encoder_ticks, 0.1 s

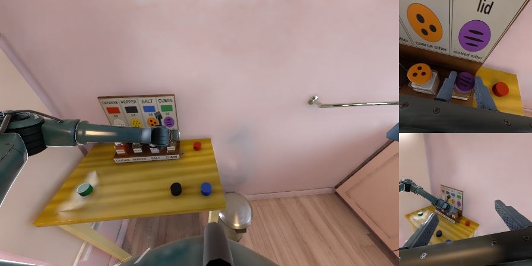R joints 29 39 48 143 -73 91 -7, 297 -257 1367, 67 74 -7, 72 -63 28, 110. L joints 89 41 -109 104 -150 66 96, 594 199 1035, 76 14 -64, 19 -98 1, 36. Torso joints 505. Base. Camera 112 8 1445, 78 8 -62, 10 -100 0
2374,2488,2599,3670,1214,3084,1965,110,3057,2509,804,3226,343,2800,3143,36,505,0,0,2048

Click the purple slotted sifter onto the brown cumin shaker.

2381,2497,2595,3666,1216,3081,1971,110,3083,2510,789,3237,367,2801,3144,0,502,0,0,2048
